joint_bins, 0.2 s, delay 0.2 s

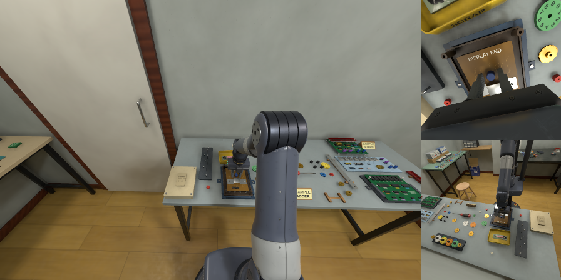R joints -2 42 90 0 47 2, 514 15 841, 1 0 -100, 0 -100 0, 32. Torso joints 469. Base. Camera 26 155 1504, 77 1 -64, 2 -100 0

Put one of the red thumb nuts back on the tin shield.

134 117 129 129 139 97 74 128 128 128 128
